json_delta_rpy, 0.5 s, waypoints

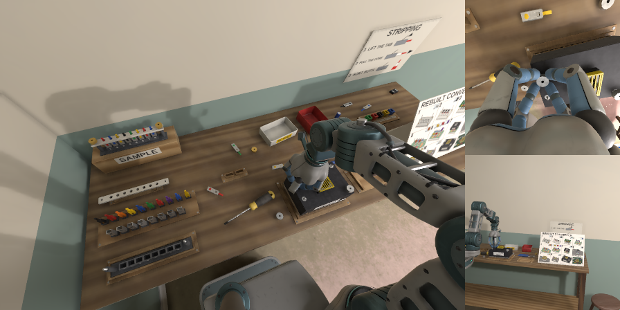R 263 396 105, 0 0 -100, 50 -86 0, 22, tips 0 -20 158, 21 0 158, 0 20 158, -21 0 158. Base. Head 70 58. Camera -36 228 696, 18 50 -85, 94 -34 0

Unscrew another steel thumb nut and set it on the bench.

{"arm": {"position": {"x": -0.1, "y": -0.5, "z": -0.9}, "rotation": {"roll": 0.1, "pitch": 0.2, "yaw": 68.8}, "grip": 0.02, "thumb": {"thumb_x": 0.0, "thumb_y": 22.5, "thumb_z": -14.5}, "index": {"index_x": -35.1, "index_y": 0.0, "index_z": -24.4}, "middle": {"middle_x": 0.0, "middle_y": -34.5, "middle_z": -23.8}, "ring": {"ring_x": 36.6, "ring_y": 0.0, "ring_z": -24.7}}, "head": {"pan": -0.1, "tilt": 0.0}}
